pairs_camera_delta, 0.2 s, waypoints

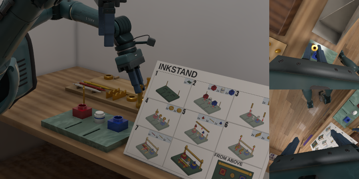R -67 -125 1034, -3 95 32, -17 -32 93, 110. L 16 -3 1448, 31 94 14, -41 27 -87, 18. Base. Camera 613, 3 -95 -32

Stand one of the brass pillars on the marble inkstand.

R: position x=+0 y=+0 z=+0 | L: position x=+0 y=+11 z=+4 rotation rx=+0.2 ry=+0.0 rz=-0.1 grip=-18
